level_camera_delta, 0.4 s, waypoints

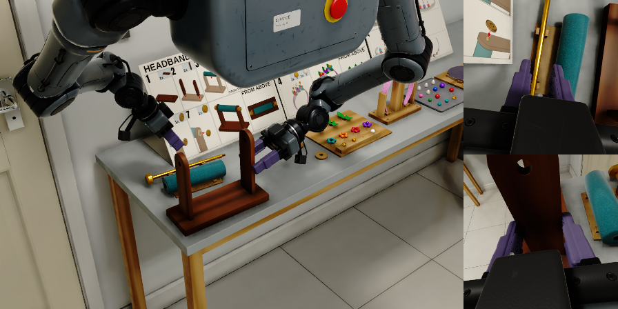R 23 808 1203, -80 30 -51, -54 0 84, 51. L -178 792 1289, 44 86 24, 47 0 -88, 26. Base. Camera 909, -2 55 84, 100 3 0

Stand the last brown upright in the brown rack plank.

R500500500500500500517 L500500500 B500500500
